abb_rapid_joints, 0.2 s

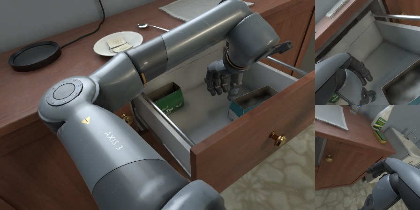R joints 92 48 -59 70 -110 82 -139, 676 -69 268, 0 0 -100, 100 0 0, 96, tips 17 -13 122, 29 106 123, 6 107 125, -18 107 121. L joints 66 70 -54 106 -120 90 -101, 564 200 107, -6 -4 -100, -86 -51 7, 21, tips 17 -28 123, 25 -65 125, 6 -65 124, -14 -65 121. Torso joints 320. Camera 64 254 519, 71 22 -67, 18 -97 -13
T_ROB_R: MoveAbsJ [92.4,48.3,-59.2,70.4,-109.9,81.8,-139.2], vmax, fine, tool0;
T_ROB_R: g_MoveTo 96.0;
T_ROB_R: Set_thumb [16.8,-12.7,121.9];
T_ROB_R: Set_index [29.1,106.0,123.5];
T_ROB_R: Set_middle [5.6,107.0,124.6];
T_ROB_R: Set_ring [-18.0,106.8,121.1];
T_ROB_L: MoveAbsJ [66.1,70.3,-54.4,106.2,-120.3,89.6,-101.1], vmax, fine, tool0;
T_ROB_L: g_MoveTo 20.6;
T_ROB_L: Set_thumb [17.3,-28.0,123.2];
T_ROB_L: Set_index [25.2,-65.1,124.6];
T_ROB_L: Set_middle [5.6,-65.1,124.4];
T_ROB_L: Set_ring [-14.2,-65.5,121.0];
Set_torso [319.6];

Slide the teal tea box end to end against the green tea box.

T_ROB_L: MoveAbsJ [68.3,64.4,-54.9,103.4,-118.9,91.8,-100.5], vmax, fine, tool0;
T_ROB_L: g_MoveTo 20.2;
T_ROB_L: Set_thumb [17.2,-27.6,123.2];
T_ROB_L: Set_index [25.4,-65.6,124.6];
T_ROB_L: Set_middle [5.6,-64.9,124.5];
T_ROB_L: Set_ring [-14.5,-65.5,121.0];
